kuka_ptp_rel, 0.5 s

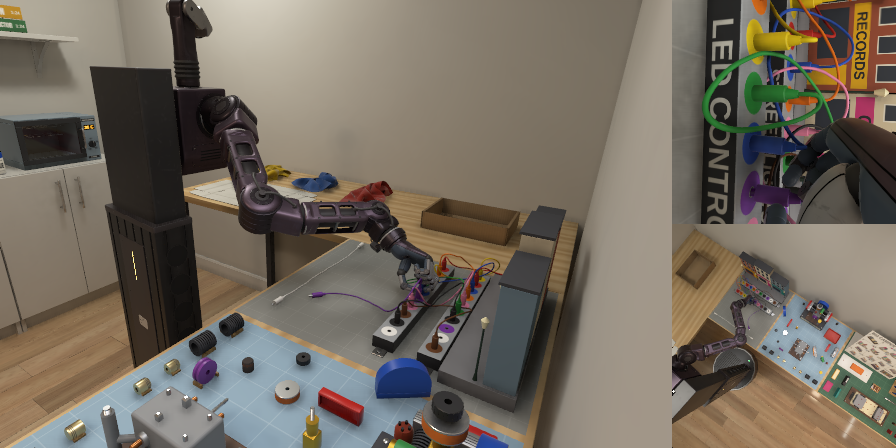R joints -43 45 49 89 4 -65 22, 119 -707 46, -54 -43 -73, 59 -81 4, 8, tips 15 25 91, 14 55 92, 5 37 62, -8 34 54, -19 33 48. Torso joints 663. Base. Camera -612 -1045 490, 74 58 -35, 63 -78 3

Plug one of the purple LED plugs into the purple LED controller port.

PTP_REL {A1 -4.38, A2 0.11, A3 10.92, A4 -3.84, A5 25.27, A6 6.38, A7 -8.22}
GRIP(7.2)
SET_index({index_x -0.1, index_y -1.0, index_z 0.0})
SET_ring({ring_x -0.1, ring_y 0.0, ring_z 1.3})
SET_little({little_x 0.4, little_y -1.0, little_z 1.5})
